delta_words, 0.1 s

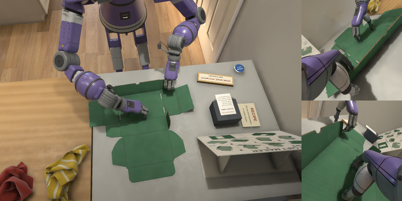R -87 1014 450, 1 100 -1, 100 -1 9, 76, tips 15 1 124, 21 92 125, 4 93 125, -13 92 122. L 87 985 616, 0 100 0, 16 0 99, 51, tips 15 -14 125, 21 -80 125, 4 -80 125, -12 -81 122. Base. Camera 1030, -1 89 46, 100 1 0

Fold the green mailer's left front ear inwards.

R left 2 down 19 away 3 tipaway 1 ccw 1 close 15t492514500i500499500m503499502r500500500 L down 17 near 1 tipaway 0 open 1t500501500i500499500m501499500r500500500 B500500500
